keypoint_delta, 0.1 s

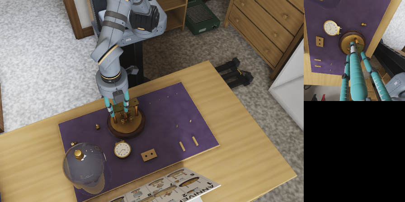R -126 820 499, -1 100 0, -99 -1 12, 46. Base. Camera 975, 0 84 54, 100 0 0

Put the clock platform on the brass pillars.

R499504501493499499511501497
